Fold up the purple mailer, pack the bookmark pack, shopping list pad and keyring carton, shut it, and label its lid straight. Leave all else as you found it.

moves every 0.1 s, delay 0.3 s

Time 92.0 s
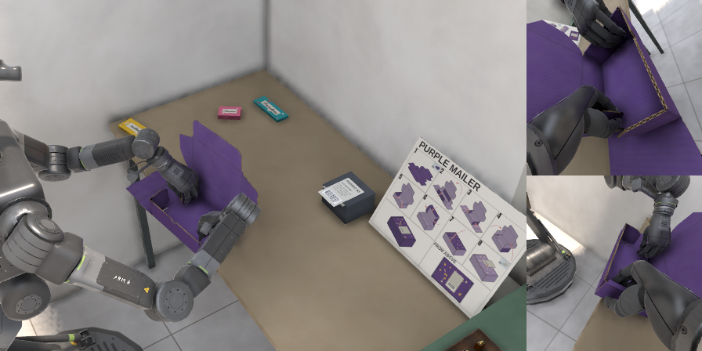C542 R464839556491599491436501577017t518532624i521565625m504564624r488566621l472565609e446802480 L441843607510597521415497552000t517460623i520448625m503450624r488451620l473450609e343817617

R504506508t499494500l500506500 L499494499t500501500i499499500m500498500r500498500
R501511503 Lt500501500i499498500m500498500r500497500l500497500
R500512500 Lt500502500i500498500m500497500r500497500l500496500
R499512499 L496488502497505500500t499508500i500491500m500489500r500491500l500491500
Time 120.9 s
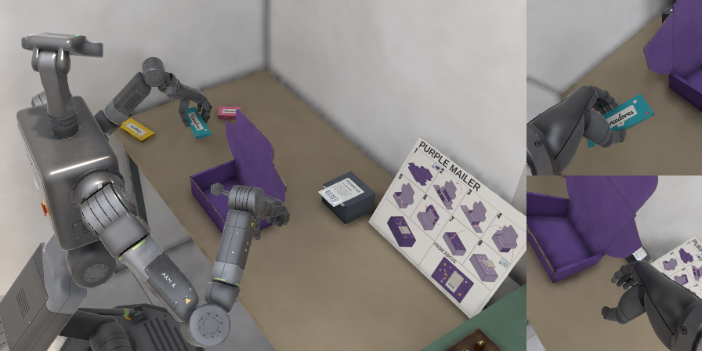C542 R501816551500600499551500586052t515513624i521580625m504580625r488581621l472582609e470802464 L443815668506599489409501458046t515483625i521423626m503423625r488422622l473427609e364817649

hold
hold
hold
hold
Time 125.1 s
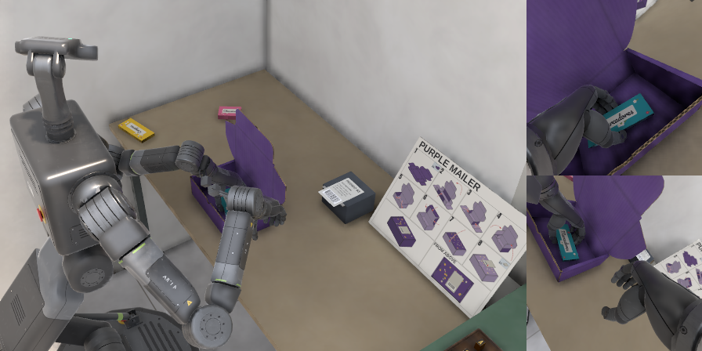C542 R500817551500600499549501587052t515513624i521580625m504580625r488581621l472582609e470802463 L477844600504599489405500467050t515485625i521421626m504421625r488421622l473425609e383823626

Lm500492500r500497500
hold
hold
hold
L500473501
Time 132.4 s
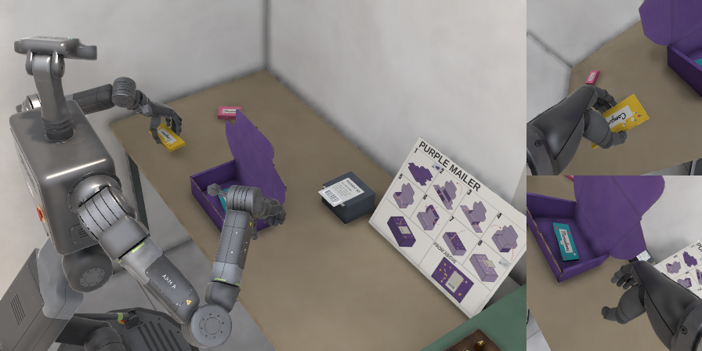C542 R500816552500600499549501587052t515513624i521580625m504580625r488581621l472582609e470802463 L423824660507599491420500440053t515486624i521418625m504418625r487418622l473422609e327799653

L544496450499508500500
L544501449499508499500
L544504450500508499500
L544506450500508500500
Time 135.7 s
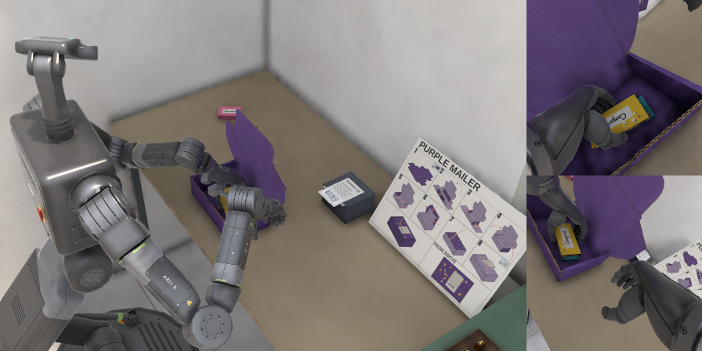C542 R500817551500600499549501587052t515513624i521580625m504580625r488581621l472582609e470802463 L477841600504599489406500467059t515489625i521416625m504416625r487415622l473420609e385820632

hold
Ll500499500
hold
Ll500498500
Ll500498499
hold
L499485501
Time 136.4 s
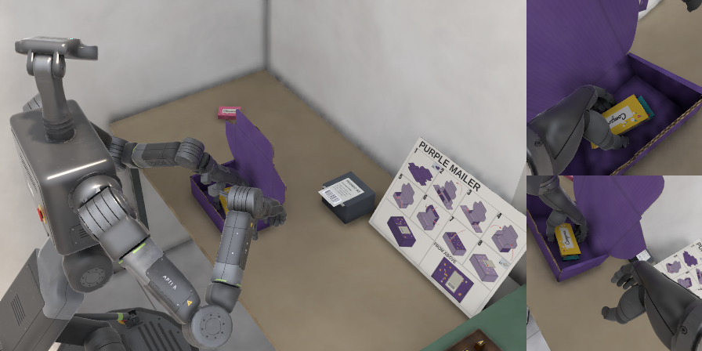C542 R500817551500600499549501587052t515513624i521580625m504580625r488581621l472582609e470802463 L477841600504599489406500467069t515495625i521412625m504412625r487412622l472411609e385820632

L498460502e516489507
L491446512500497500500t500505500i500495500m500494500r500494500l499493498e516486513
L479453528500491500500e501489518
L467470542500486500500i500496500l499493497
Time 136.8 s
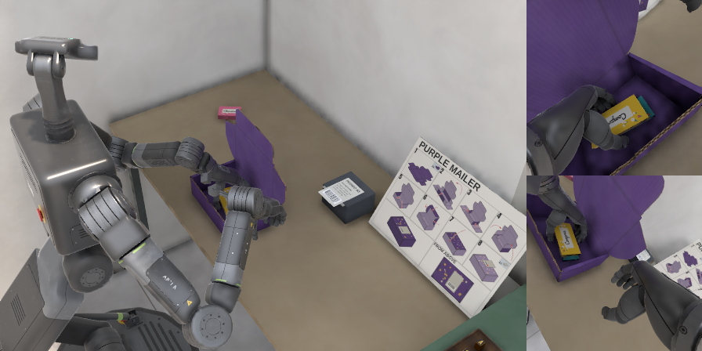C542 R500817551500600499549501587052t515513624i521580625m504580625r488581621l472582609e470802463 L477840600504599489406500467069t515495625i521412625m504412625r487412622l473413610e386819632

L460483550500484500500
L457491554500484501500
L457494554500483501500
L459494555500483500500
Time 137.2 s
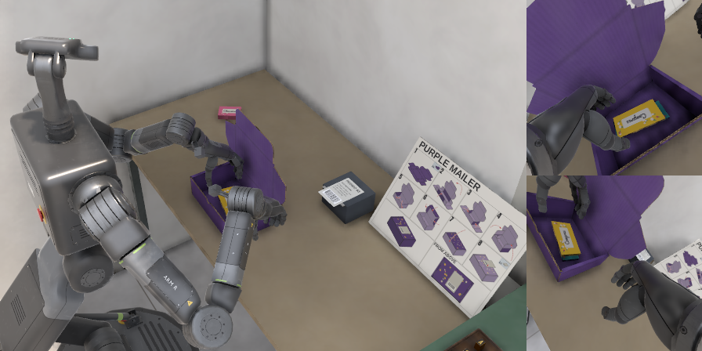C542 R500817551500600499549501587052t515513624i521580625m504580625r488581621l472582609e470802463 L470821610506599489410500457078t515500625i521407626m504406625r487406622l473407608e387815638

L462496557500483500500
L474500559500482501500e465489517
L493505562500482501500
L510510564500482501500
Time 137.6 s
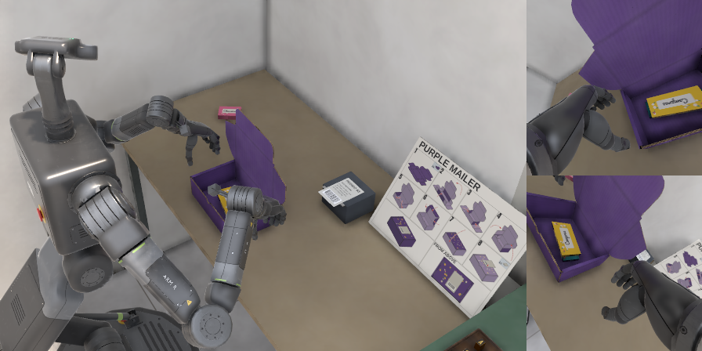C542 R500817551500600499549501587052t515513624i521580625m504580625r488581621l472582609e470802463 L455818628508599490420500440079t515500625i521407626m504406625r487406622l473408608e369814646

L519512564501483500500
L522513563501483500500
L523514562501483500500
L523514561501483500500
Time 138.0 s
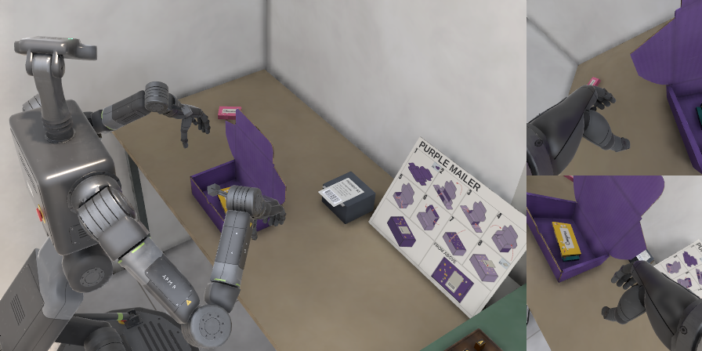C542 R500816551500600499549501587052t515513624i521580625m504580625r488581621l472582609e470802463 L448820656509599492440499420079t515500625i521406626m504406625r487406622l473408608e360810652

L524514561501483499500
L523514562501483499500
L523514562501483500500
L523513559501484500500
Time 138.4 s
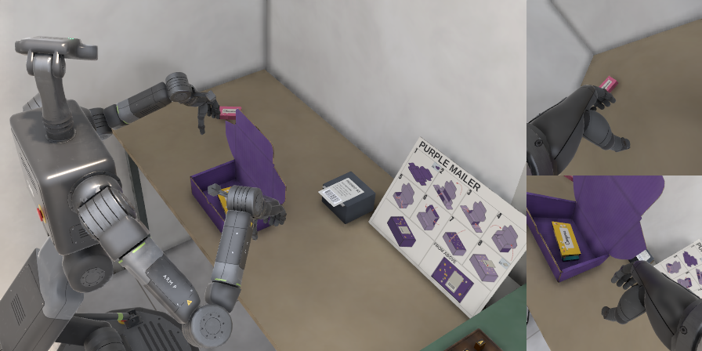C542 R500817552500600499549501587052t515513624i521580625m504580625r488581621l472582609e470802463 L457826682510599494460499408079t515500625i521406626m504406625r487406622l473408608e369808653

L522512554502485500500
L518510548502487499500
L511505529502492499500
hold
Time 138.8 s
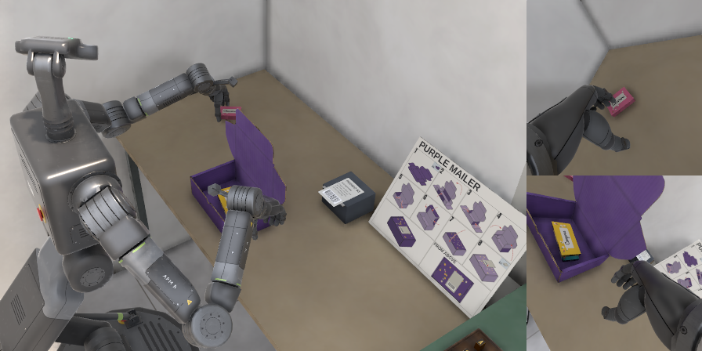C542 R500817552500600499549501587052t515513624i521580625m504580625r488581621l472582609e470802463 L466832707511599496483498402079t515500625i521406626m504406625r487406622l473408608e385802654

hold
L500498499501500500500
hold
hold
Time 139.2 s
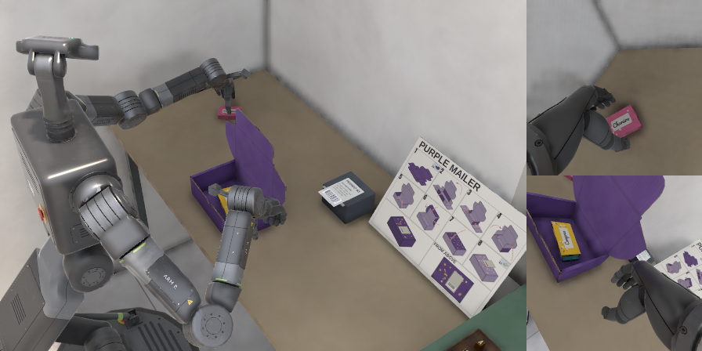C542 R500817552500600499549501587052t515513624i521580625m504580625r488581621l472582609e470802463 L471835720512599498495499400079t515500625i521406626m504406625r487406622l473408608e396794654

hold
hold
hold
L499498499
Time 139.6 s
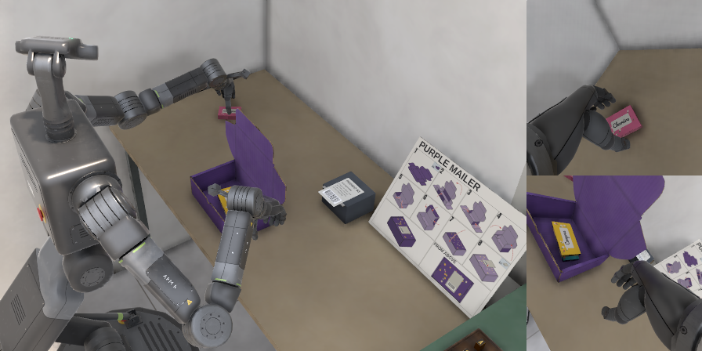C542 R500817552500600499549501587052t515513624i521580625m504580625r488581621l472582609e470802463 L471835720512599499495500400079t515500625i521406626m504406625r487406622l473408608e396794654

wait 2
L499501499l499499500
L499510500t500496500i500504500m500505500r500504500l499501500
L499520501
L499523501t500496500i500504500r500504500
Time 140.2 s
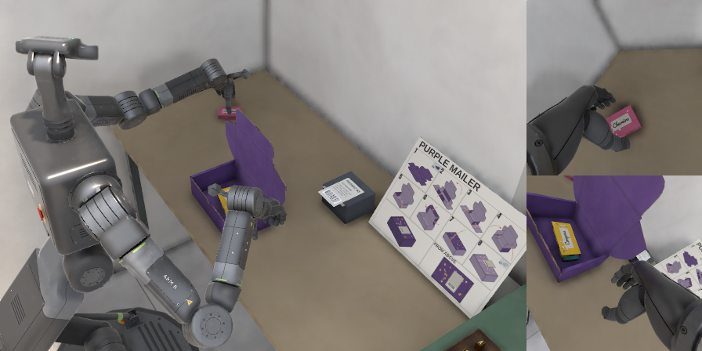C542 R500817552500600499549501587052t515513624i521580625m504580625r488581621l472582609e470802463 L471834720512599499495500400079t515500625i521406626m504406625r487406622l473408608e396794654

L500518500t500496500
L500510499t500488500i500506500m500503500
Lt500498500i500501500m500501500
Lt499503500i500499500l501502501
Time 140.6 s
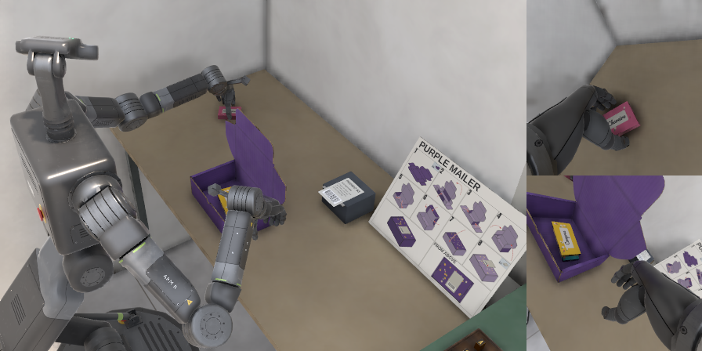C542 R500817552500600499549501587052t515513624i521580625m504580625r488581621l472582609e470802463 L471842720512599499495500400071t516496625i521411626m504411625r487410622l472409608e396796653

Lt499500500i500502500m500503500r500502500l500505501
Lt500495500i500509500m500509500r500508500l500508501
Lt500499500i500501500m500503500r500507500l500504500
Lt501489499i500505499m500503499r500508500l500504500
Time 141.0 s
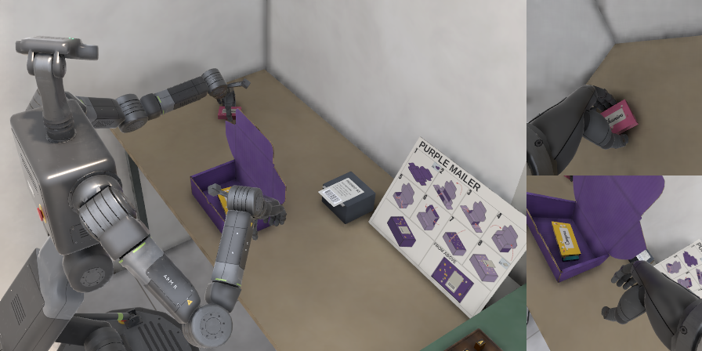C542 R500817552500600499549501587052t515513624i521580625m504580625r488581621l472582609e470802463 L471844720512599499495500400066t515493625i521412626m504412625r487411622l472410609e397796652

Lt500500499i500502500m500503500r500502500l500502500
Lt500497500i500505500m500505500r500504500l500503500
Lt500488499i500507500m500503500r500502499l500504500
Lt502469494i500513498m501505499r500504499l500503500
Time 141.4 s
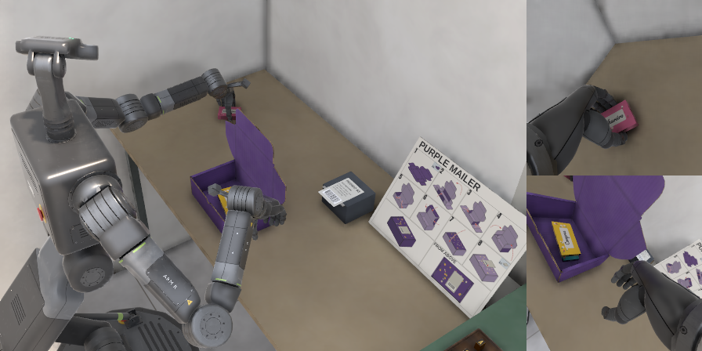C542 R500817552500600499549501587052t515513624i521580625m504580625r488581621l472582609e470802463 L471844720512599499495500400053t516486624i521419625m504418625r487419622l472418609e397796652

Lt503459488i500519497m501508498r500505499
Lt502466491i500517497m500508498
Lt501470493m500510498l500503500
Lt500477495i499515498m500508498r501504500
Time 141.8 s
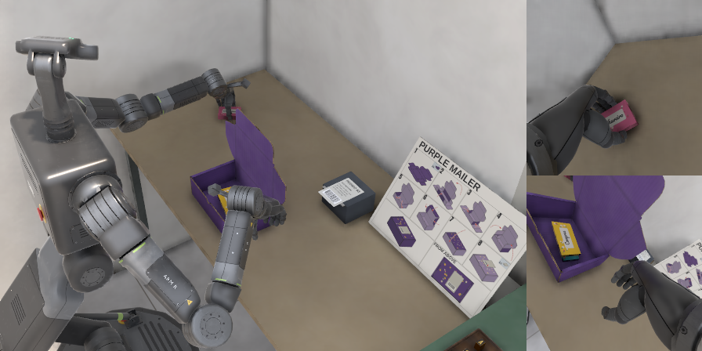C542 R500817552500600499549501587052t515513624i521580625m504580625r488581621l472582609e470802463 L471844720512599499495500400050t516485624i521420625m504420625r487420621l472421609e397796652

Lt499483497i500511499m500506499r501502500
Lt499487498i500509499m500504499l501500500
L498489494500501500500t498492499i500506500m500503500r500501500
L494471485500504500500t498493499i500505500m500502500e482505507
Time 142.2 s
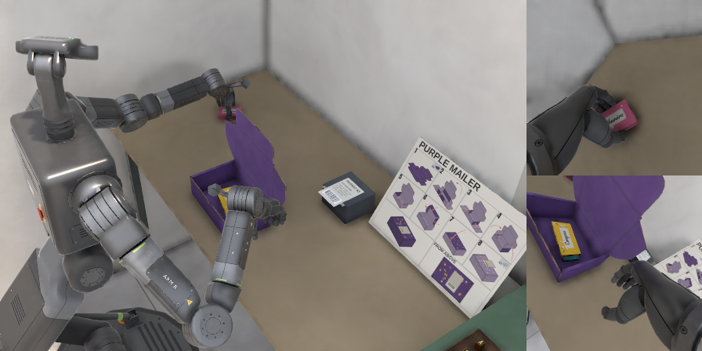C542 R500817552500600499549501587052t515513624i521580625m504580625r488581621l472582609e470802463 L471844720512599499495500400049t516484624i521420625m504420625r487421622l472423609e397796652

L489464470500508500500t499491499
L483471455500512500500t500487498i500507499m500503499r500502500l499500500
L480482444499515500500t500484498i500508499m500504499
L479486440499516500500
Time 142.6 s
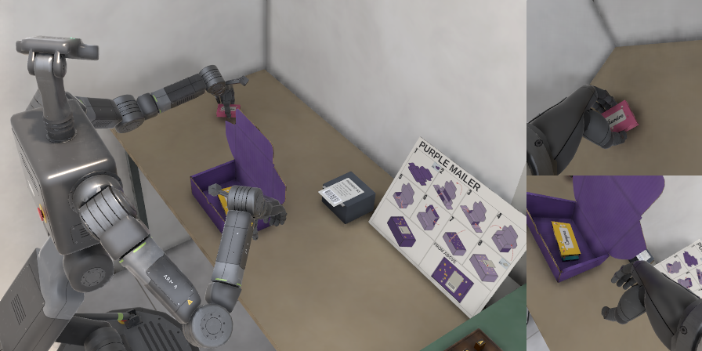C542 R500817552500600499549501587052t515513624i521580625m504580625r488581621l472582609e470802463 L470837717512599499491500400051t515486624i521420626m504420626r488420622l473422609e393797653

L479486440499516501500t501483498i500509499m501505499r500503499l500501500
L479486440499517501500e468510498
L479486441499517500500e471507499
L479486441499516500500t500484498m500504499r500502500e475506498
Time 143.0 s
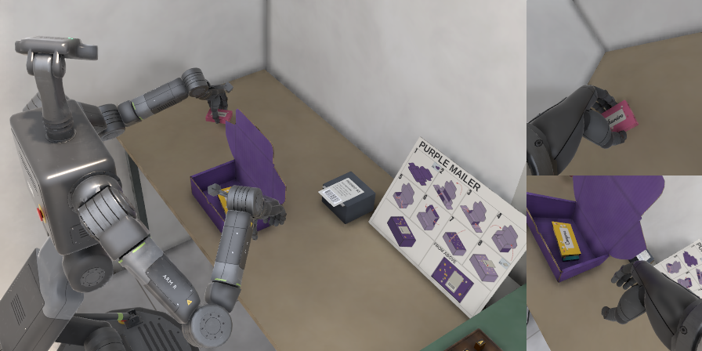C542 R500817552500600499549501587052t515513624i521580625m504580625r488581621l472582609e470802463 L462830694512599497472501404050t515485624i521421626m504420625r487420622l472422609e378806653

L479486440499516501500
L480486440499516501500t500485498i499508499
L480486440499516500500t500486498
L481486440499516500500
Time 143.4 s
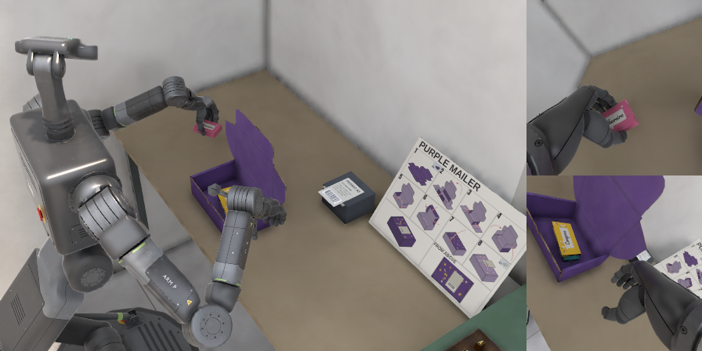C542 R500817552500600499549501587052t515513624i521580625m504580625r488581621l472582609e470802463 L454824670511599495451501413050t516485625i521421626m504420625r487421621l472423609e366809652

L489489440499517501500
L502493440499518501500
L518498443500518501500
L533502447500517500500
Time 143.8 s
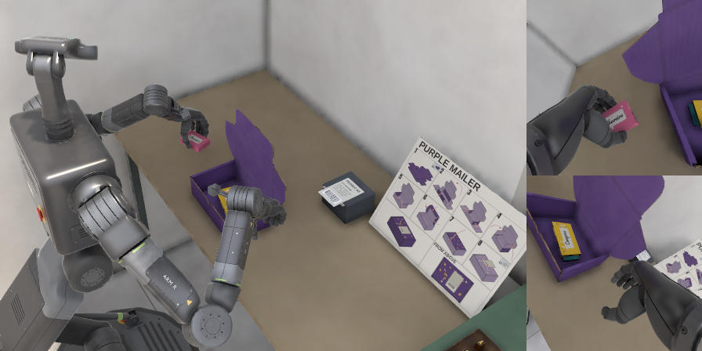C542 R500817551500600499549501587052t515513624i521580625m504580625r488581621l472582609e470802463 L447819649510599493435501424050t516485625i521421626m504420625r487421622l472423609e360812650

L540505451499516500500
L542506453499516500500e542501483
L542506454499516500500
L542506454500516500500
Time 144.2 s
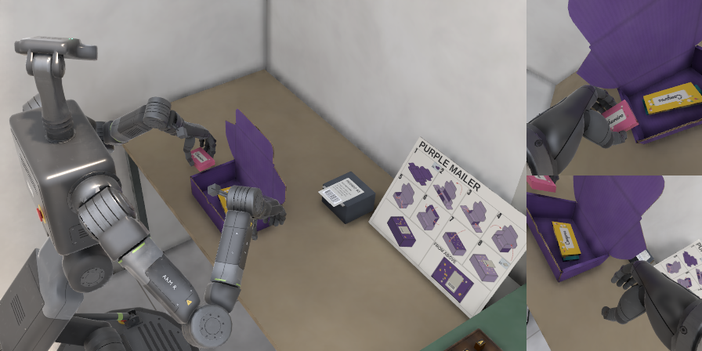C542 R500817551500600499549501587052t515513624i521580625m504580625r488581621l472582609e470802463 L455819623507599490417500444050t516485625i520421626m504420625r487421622l472423609e371815645

L533504463500513499500
L517501480
L504500495499502499500
hold
